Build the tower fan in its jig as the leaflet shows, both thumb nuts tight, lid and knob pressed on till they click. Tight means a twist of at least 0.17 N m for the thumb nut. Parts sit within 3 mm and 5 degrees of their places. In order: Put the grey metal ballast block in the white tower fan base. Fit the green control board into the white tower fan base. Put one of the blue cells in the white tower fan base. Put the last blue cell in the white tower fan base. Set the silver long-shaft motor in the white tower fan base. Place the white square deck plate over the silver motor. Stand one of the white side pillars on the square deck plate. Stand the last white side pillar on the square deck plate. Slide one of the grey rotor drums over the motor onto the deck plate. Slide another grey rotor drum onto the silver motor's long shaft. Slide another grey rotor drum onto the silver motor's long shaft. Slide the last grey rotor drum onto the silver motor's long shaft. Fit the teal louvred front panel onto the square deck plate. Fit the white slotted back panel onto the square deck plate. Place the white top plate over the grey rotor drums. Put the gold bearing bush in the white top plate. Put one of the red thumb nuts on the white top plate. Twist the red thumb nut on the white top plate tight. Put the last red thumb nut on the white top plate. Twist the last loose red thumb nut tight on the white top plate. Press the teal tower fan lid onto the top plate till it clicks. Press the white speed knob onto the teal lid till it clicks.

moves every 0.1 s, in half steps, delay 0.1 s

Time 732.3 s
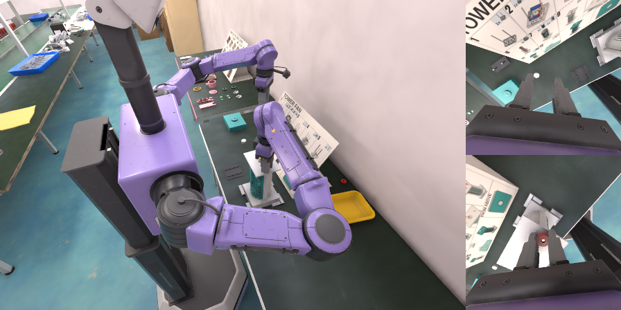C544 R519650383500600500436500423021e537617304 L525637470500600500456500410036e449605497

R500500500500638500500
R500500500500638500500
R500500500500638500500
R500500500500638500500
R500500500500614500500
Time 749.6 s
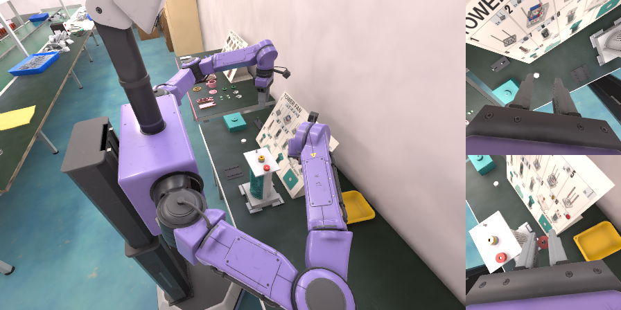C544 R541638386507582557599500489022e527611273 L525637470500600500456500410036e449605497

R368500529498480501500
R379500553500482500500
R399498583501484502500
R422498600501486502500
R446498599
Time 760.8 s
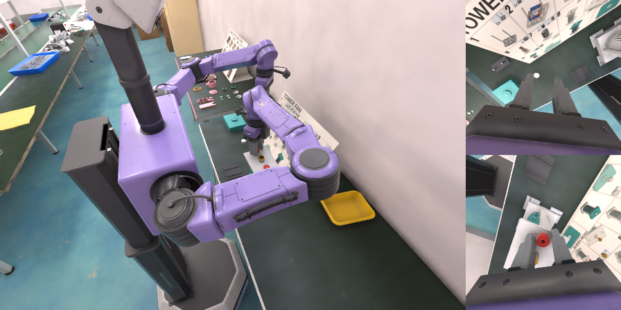C544 R512650406500600500544500590032e535590326 L525637470500600500456500410036e449605498

R500500500500362500500
R500500500500362500500
R500500500500362500500
R499500498500390500500
R500498500500432500500
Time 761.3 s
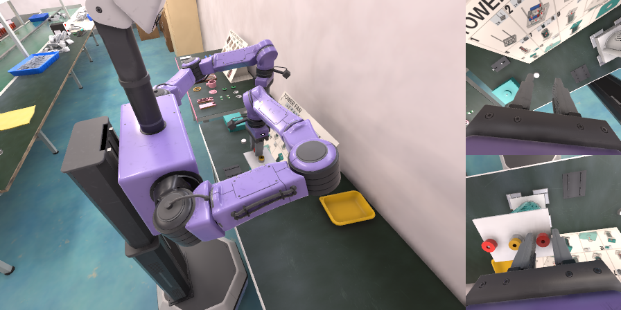C544 R512650407500600500448500586032e534585326 L525637470500600500456500410036e449605497

hold
R500500500
hold
hold
R500500500500500500469
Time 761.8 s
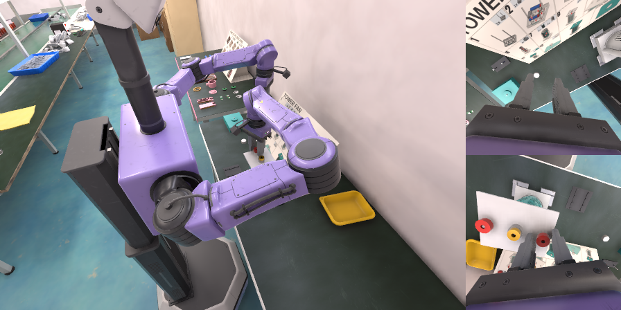C544 R512650407500600500432500574032e534585326 L525637470500600500456500410036e449605497

hold
hold
hold
R500500500500510500500
R500500500500550500500
R500500500500592500500e506520499
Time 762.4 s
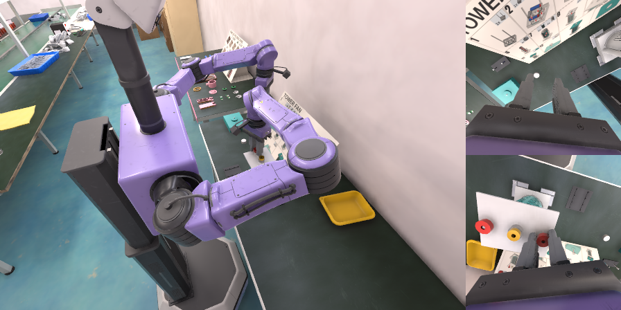C544 R512650406500600500438500578022e534585326 L525637470500600500456500410036e449605497

R500500500500624500500
R500500500500634500500
R500500500500638500500
R500500500500638500500
R500500500500638500500
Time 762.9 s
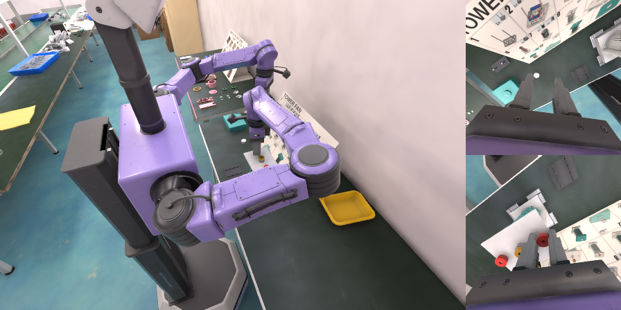C544 R512650406500600500526500597022e535589326 L525637470500600500456500410036e449605497

R500500500501638502500
R500500500501638502500
R500500500500640500500
R500500500500640500500e505530502
R500500500500640500500
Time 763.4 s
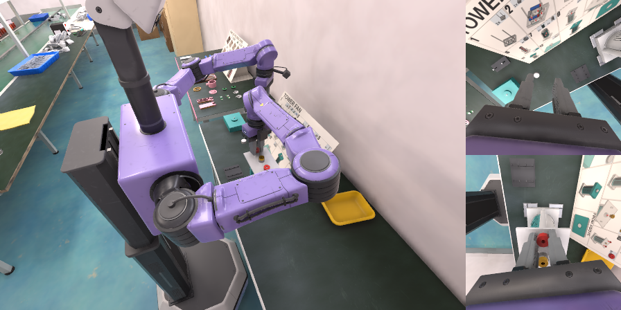C544 R512650406500600500595500530022e536594326 L525637470500600500456500410036e449605497

R500500500500638500500
R500500500500638500500
R500500500500638500500
R500500500500638500500
R500500500500638500500
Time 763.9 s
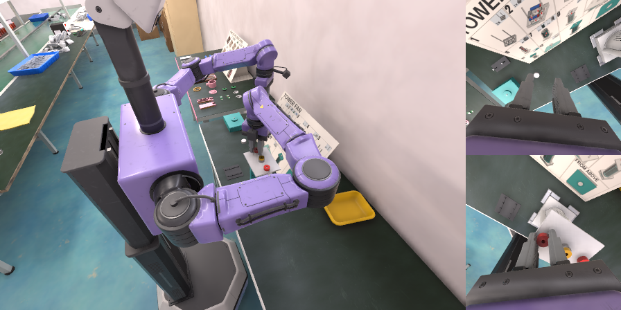C544 R512650406500600500577500436022e537600326 L525637470500600500456500410036e449605498

R500500500500638500500e502540504
R500500500500638500500
R500500500500638500500
R500500500500638500500
R500500500500638500500
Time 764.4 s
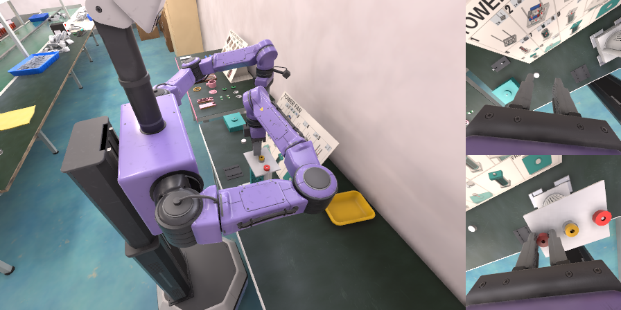C544 R512650406500600500488500401022e537608327 L525637470500600500456500410036e449605498

R500500500500638500500
R500500500500638500500
R500500500500640500500
R500500500500640500500
R500500500500638500500
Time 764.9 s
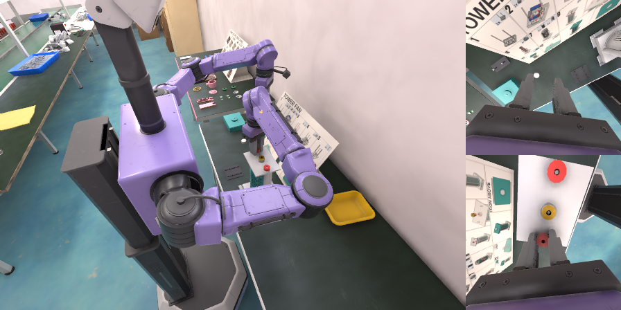C544 R512650406500600500415500448022e536614328 L525637470500600500456500410036e449605498

R500500500500638500500
R500500500500638500500
R500500500500628500500e486550512
R500500500500590500500
hold
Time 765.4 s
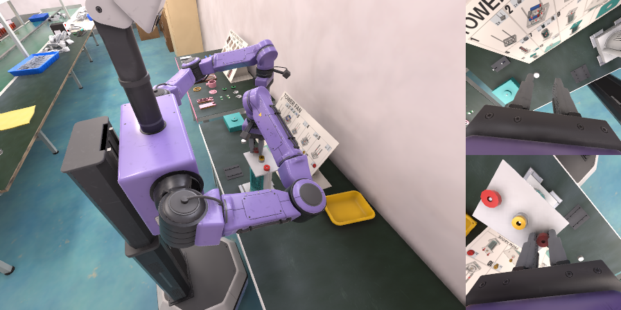C544 R512650407500600500411500546022e534625331 L525637470500600500456500410036e449605497

hold
hold
hold
R500500500500500500515
R500500500500500500509
